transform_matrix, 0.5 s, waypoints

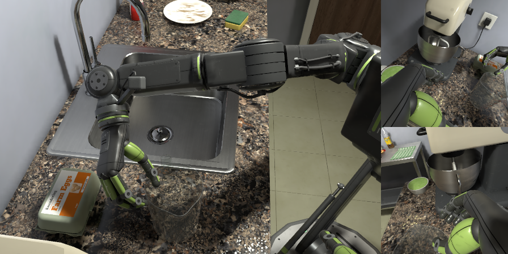R 599 -232 341, -29 64 -71, 91 41 0, 35, tips 15 22 124, 21 72 125, 4 72 125, -12 73 121, -28 75 109. L 509 40 411, -15 -74 -65, -99 12 9, 96, tips 15 12 123, 21 -106 124, 4 -106 125, -13 -107 122, -28 -104 102. Camera 773 135 923, -42 -56 -72, -80 60 0
right matrix: -0.293 0.910 -0.294 0.599 0.648 0.415 0.638 -0.232 0.703 -0.003 -0.712 0.341; gripper: 0.035; thumb: 0.015 0.022 0.124; index: 0.021 0.072 0.125; middle: 0.004 0.072 0.125; ring: -0.012 0.073 0.121; little: -0.028 0.075 0.109
left matrix: -0.014 -0.989 -0.147 0.509 -0.658 0.120 -0.743 0.040 0.753 0.086 -0.653 0.411; gripper: 0.096; thumb: 0.015 0.012 0.123; index: 0.021 -0.106 0.124; middle: 0.004 -0.106 0.125; ring: -0.013 -0.107 0.122; little: -0.028 -0.104 0.102

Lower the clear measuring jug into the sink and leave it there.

right matrix: -0.287 0.914 -0.289 0.596 0.651 0.407 0.641 -0.208 0.703 -0.004 -0.711 0.291; thumb: 0.015 0.022 0.125; index: 0.021 0.071 0.125; ring: -0.012 0.073 0.122; little: -0.027 0.075 0.110
left matrix: -0.015 -0.989 -0.146 0.509 -0.658 0.120 -0.743 0.040 0.753 0.085 -0.653 0.411
